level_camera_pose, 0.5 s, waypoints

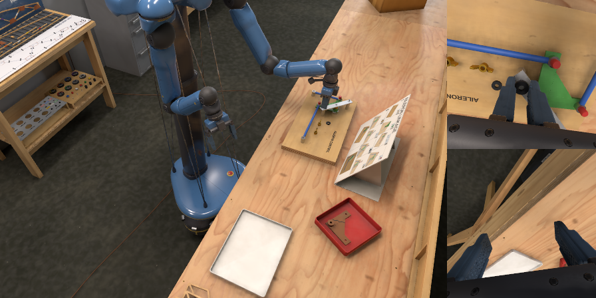R -36 1117 1053, 25 94 -25, 87 -10 49, 94. L 465 1181 1349, 0 100 0, 44 0 90, 21. Base. Camera 1286, -3 74 67, 100 3 0
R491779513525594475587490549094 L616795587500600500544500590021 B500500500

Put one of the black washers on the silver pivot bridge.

L616798587500600500544500590015
